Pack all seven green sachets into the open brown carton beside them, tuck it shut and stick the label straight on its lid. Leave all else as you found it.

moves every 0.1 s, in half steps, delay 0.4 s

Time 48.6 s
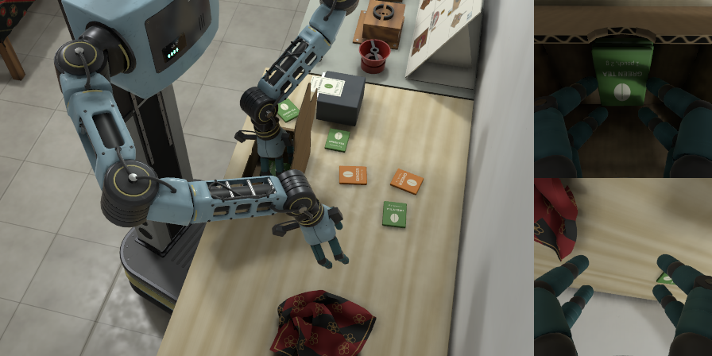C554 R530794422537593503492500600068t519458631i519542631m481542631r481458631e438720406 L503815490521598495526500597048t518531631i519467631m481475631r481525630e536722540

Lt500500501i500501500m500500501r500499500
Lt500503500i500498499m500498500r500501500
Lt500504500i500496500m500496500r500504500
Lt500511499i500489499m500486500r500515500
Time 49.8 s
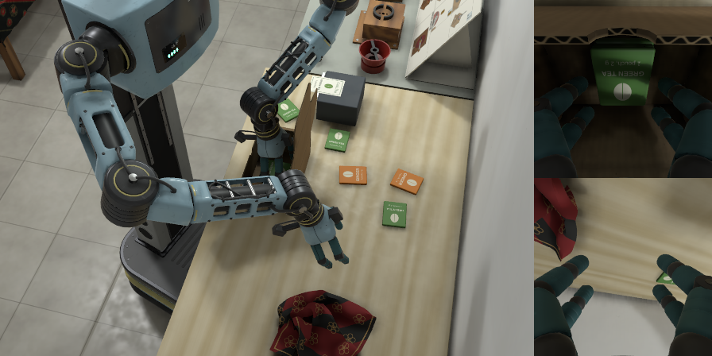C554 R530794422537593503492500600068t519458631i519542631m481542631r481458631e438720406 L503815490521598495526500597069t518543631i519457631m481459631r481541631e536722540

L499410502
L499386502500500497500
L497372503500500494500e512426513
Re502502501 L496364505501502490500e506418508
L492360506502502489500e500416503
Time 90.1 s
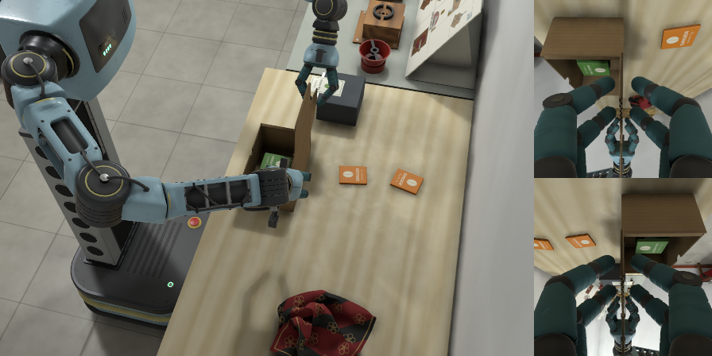C554 R507783456516577562403500526014t518485631i519515631m481515631r481485631e426721406 L524783518483577438597500474016t519516631i519484631m481485631r481515631e478721602

R482498505498538499500t500504500i500494500m500495500r500505500 L480498504498462499500t500494500i500506500m500506500r500495500
R479498508498544499500t500501500i500498499m500498499r500502499 L479498503500456500500t500500499i500501499m500501499r500495500
R478500510500546500500t500507496i500489494m500488494r500512494 L477500502500454500500t500492496i500511494m500512494r500490495
R480500511500548500500t500514492i500479487m500478487r500521487 L479500500500452500500t500485492i500521488m500523487r500481489
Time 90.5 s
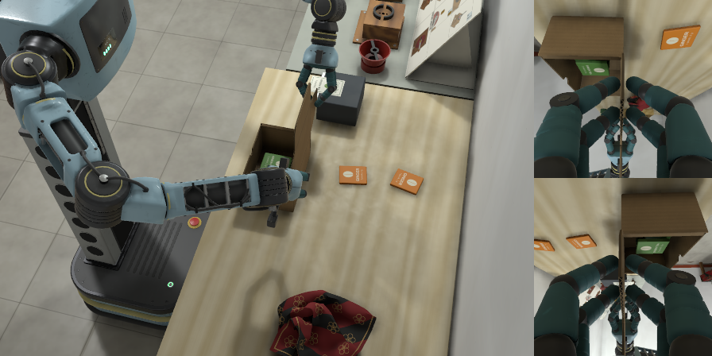C554 R507784457517577562404500527005t518489631i519510631m481510631r481489631e425720405 L524784517484577438597500476005t519510631i519489631m481489631r481511631e478721603

R481500513503548500500t500519489i500474483m500472482r500526483 L477500499500452500500t500479488i500527483m500530481r500475483
R483498514503550500500i500476484r500525484 L476498497500450500500r500476484
R481498515503550500500t500517491i500477485e492472493 L477498496499450502500r500477485
R483498517502550501500r500524485 L477498493499450502500
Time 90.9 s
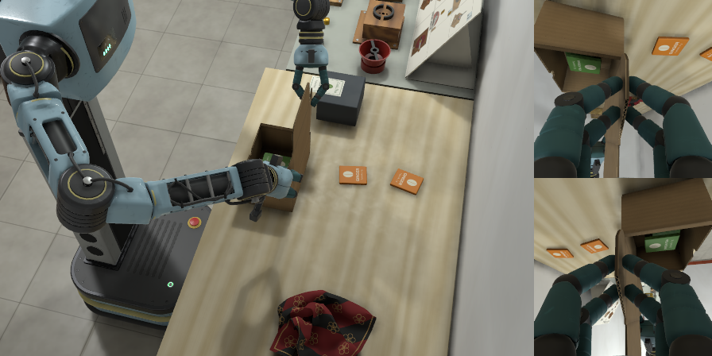C554 R505784458532577555413501550000t518490631i519506631m481508631r481492631e419717401 L521784518500577436600500500000t519509632i519493631m481491632r481506631e475718610

R483498520502548501500 L478498492497452500500t500481490
R487498521500548500500 L478498492497452500500
R489498522501550498500 L481500489498450499500
R492498522501550498500 L482500487498450499500
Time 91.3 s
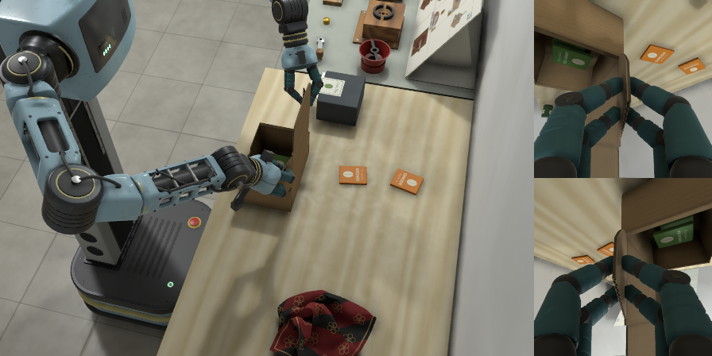C554 R502784459546577544431501572000t518491630i519504630m481507631r481494630e416713399 L518784517518577439596499527000t519507631i519495630m481492631r481505630e473713613

R493500523501550498500 L483500486498450499500
R493502523500550494500 L482502484495450496500
R490504523499548489500 L479504484495450490500e512536471
R486506525498548485500 L478506486493452486500
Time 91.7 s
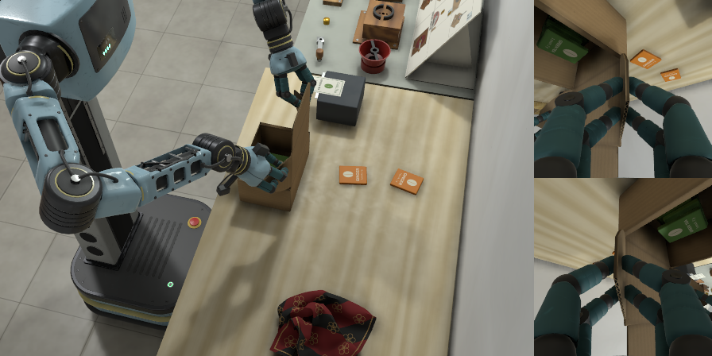C554 R500784462556577530453500588000t518491630i519504630m481507630r481494630e415713399 L515784516533577446585500552000t519507631i519495630m481493631r481506630e473714614

R486506525499548483500 L475506486492452485500
R486506525500548482500 L476508485490454484500
R489508525501546480500 L476508485490454484500
R489508525501546480500 L479508484490454484500
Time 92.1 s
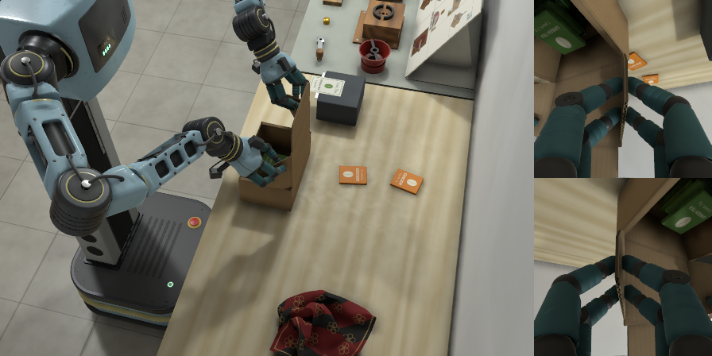C554 R499784465564576513479501598000t518491630i519504630m481506630r481493630e418719401 L512784514549576457567499574000t519507631i519494630m481493631r481506630e474720611

R489510525501546480500 L479508484489454485500m500527483r500475484
R487512524501542477500e535550554 L478512486487458481500
R484516521500534473500 L477516490487466475500
R481522515496522465500 L474522496486476467500
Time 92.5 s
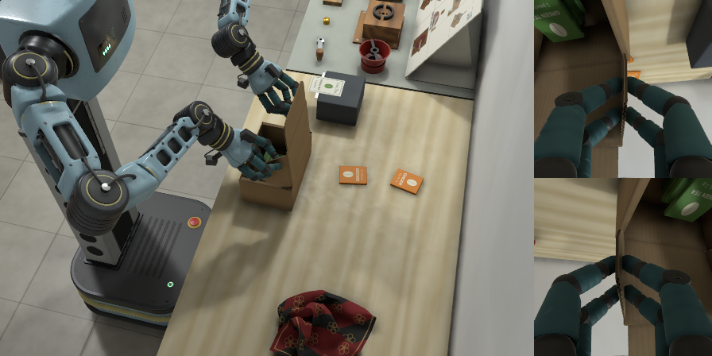C554 R497785468572569495505502600000t518492630i519504630m481506630r481493630e423727406 L509785513565569468546498589000t519507631i519494630m481493631r481506630e475727604

R475528513493512459500 L473528500486488461500e485544468
R474532509490506457500 L470532503487494457500e483542474
R475534507489502458500 L473532506488498455500
R476532506489500461500 L478532504490500460500
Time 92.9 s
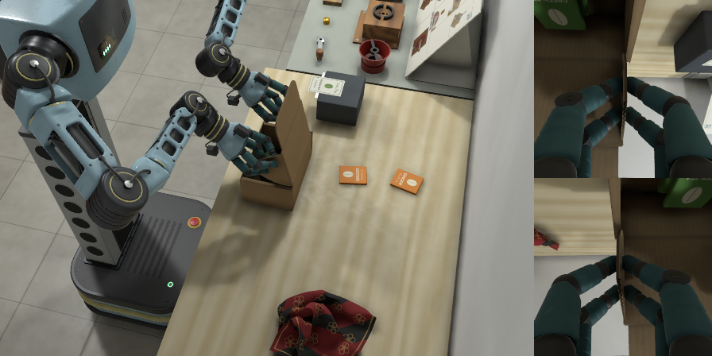C554 R496787471577560477529499596000t518492630i519505630m481506630r481493630e428735414 L506787511578560481523501597000t519507631i519494630m481494631r481507630e476736594

R480530504489500467500 L482528503491502465500
R486522504493500475500 L486520501494502473500
hold
hold
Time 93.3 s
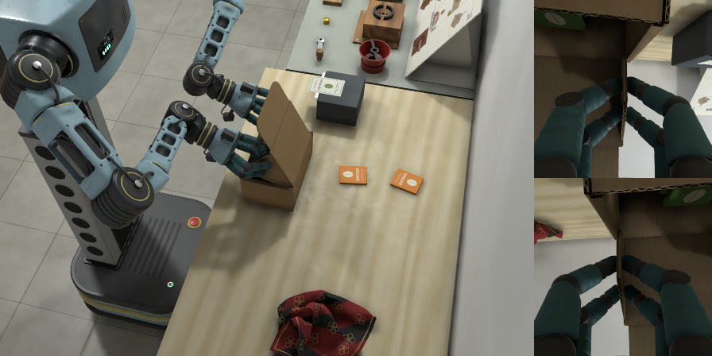C554 R492791473587539471533496594000t518492630i519505630m481506630r481493630e428743419 L503791511590539482518504598000t519507631i519494630m481494631r481507630e473743590

hold
R497504500 L497502500
hold
Lt500485492i500519489m500520488r500480488
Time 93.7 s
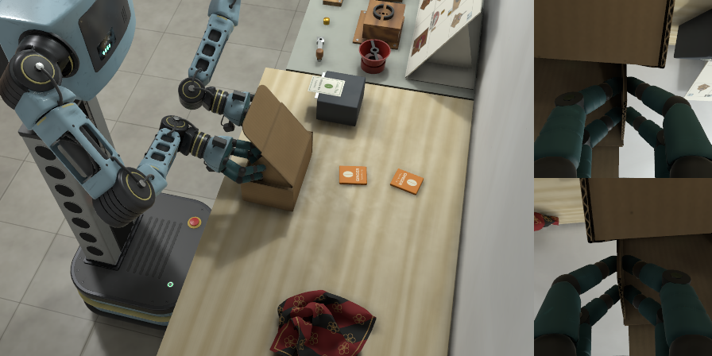C554 R490794473592524470533494594000t518492630i519505630m481506630r481493630e427748423 L501794511595524480519506598000t519507631i519494630m481494631r481507631e470748587

Ri500477486r500526484 Lt500495498i500507497m500507497r500493497
Lt500501500i500499500m500499500r500501500
Lt500503500i500497500m500497500r500503500
Lt500505500i500495500m500495500r500505500
Lt500509500i500490500m500490500r500509500
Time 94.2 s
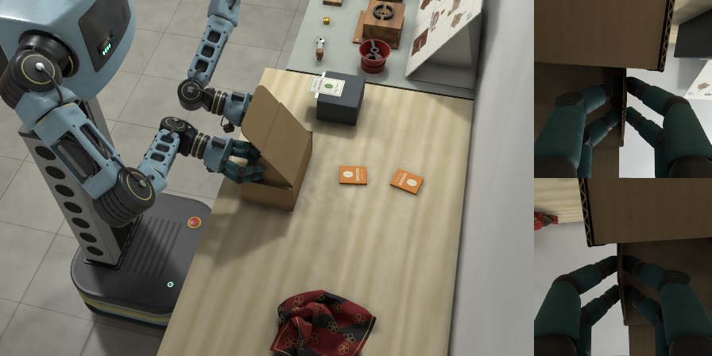C554 R490794473593522470532494594000t518492630i519505630m481506630r481493630e427748423 L500795512595522480520506598000t519507631i519494631m481494631r481507631e470748587

Lt500509500r500509500
Lt500507499i500494500m500494500r500506500
Lr500501500
L499498502t500499500
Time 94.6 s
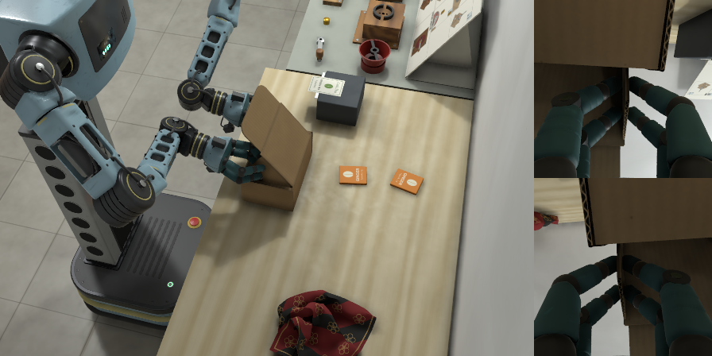C554 R490794473593522470532494594000t518492630i519505630m481506630r481493630e427748423 L500795511595522480520505598005t519512631i519490631m481490631r481512631e470748587

L495498503t500497500
L473492506
L450488512t500498500
L432482515499500504500e493508505
L427482513499502510500e495506506
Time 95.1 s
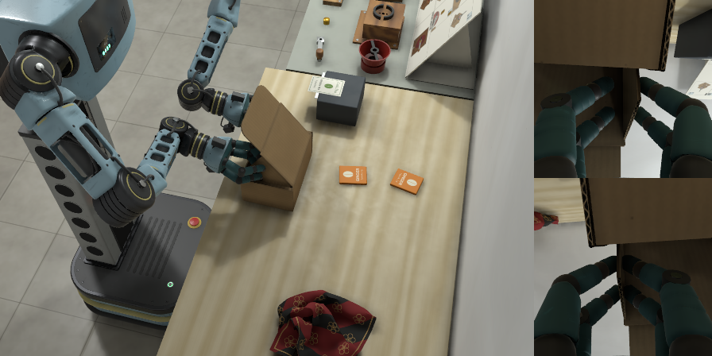C554 R490794473593522470532494594000t518492630i519505630m481506630r481494630e427748423 L500795511595522480520505598021t519520631i519483631m481483631r481518631e470748587

L439482503500504521500e501498508
L457482489502508531500
L471476475503510540500
L478468467504512544500
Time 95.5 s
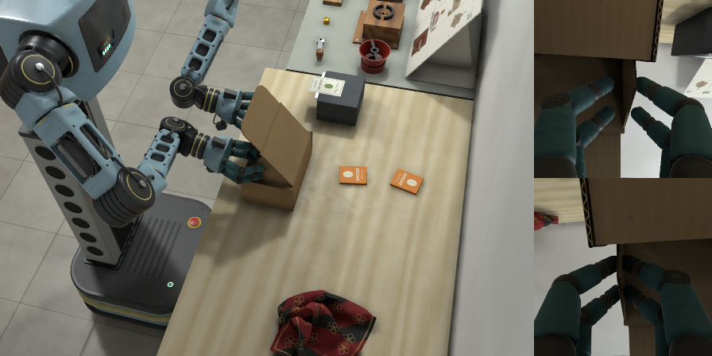C554 R490794473593522470532494594000t518492630i519505630m481506630r481494630e427748423 L496793512595523479520505598019t519518631i519483631m481483631r481517631e469749588

L476452466506512548500
L472436471507512546500
L465414480509512548500e525460498
L461396490513512546500
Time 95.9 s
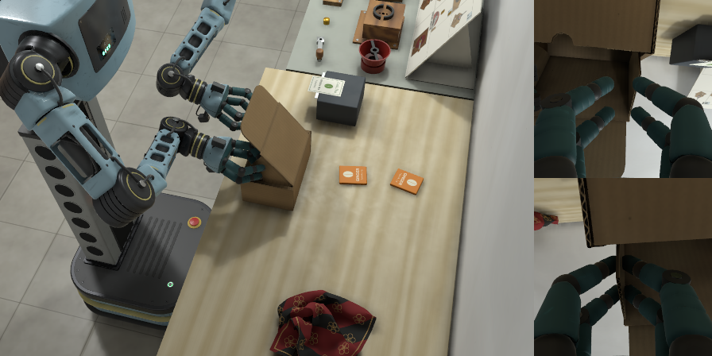C554 R490794474593522470532495594000t518492630i519505630m481506630r481494630e427748423 L486790512590538476522508597018t519517631i519483631m481483631r481517631e470748590

L466386497517510544500
L476384495521506542500
R498500499500500500500 L499404483522504538500e536444447
Rt501517491i499478487 L520426467525500532500e541428438
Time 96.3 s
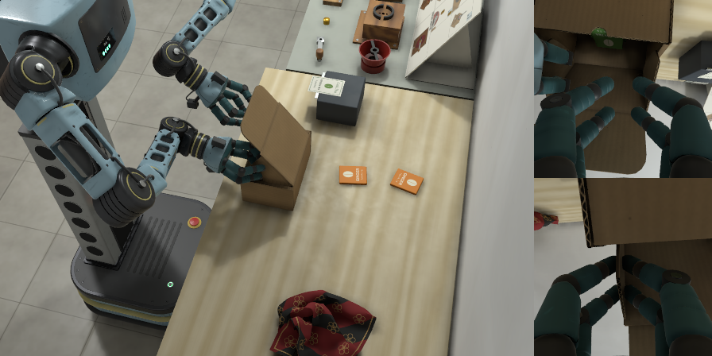C554 R490794474593522470532495594000t518492630i519505630m481506630r481494630e427748423 L481782507575561473526510596018t519517631i519483631m481483631r481517631e473743590

L534454461520498526500e536424444
L536474462515496519500e527434457
L532496472511498515500e517448475
L529512482507498514500e508472488
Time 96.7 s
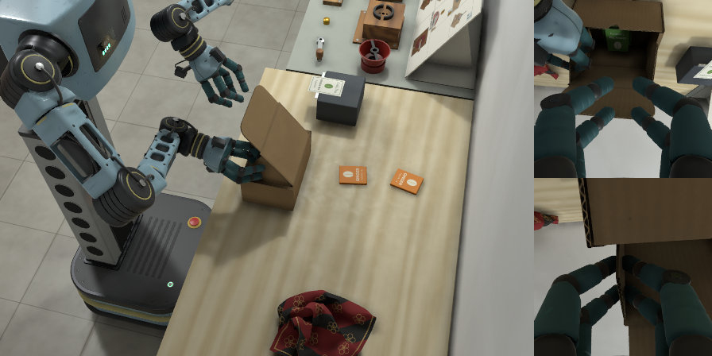C554 R490794474593522470532495594000t518492630i519505630m481506630r481494630e427748423 L477764506556580478528507596018t519517631i519483631m481483631r481517631e478736585

L522526490505500512500e503492500
L514532496502500513500
L497532500504500517500
L482528505506500524500
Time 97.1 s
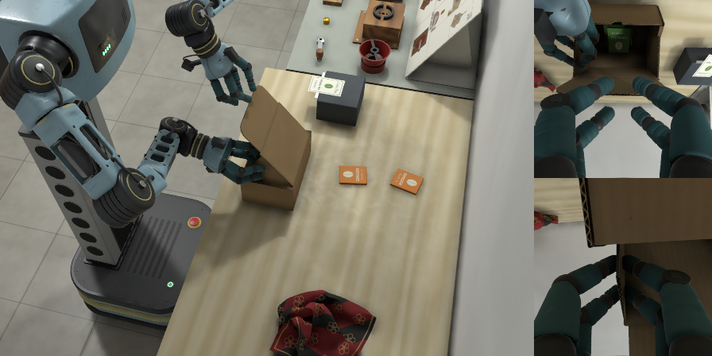C554 R490794473593522470532495595000t519492630i519505630m481506630r481494630e427748423 L482759500545588487526500596018t519517631i519483631m481483631r481517631e483725577

L475528507506500529500
L475528507508500533500
L478532507509500535500
L480532504509500535500
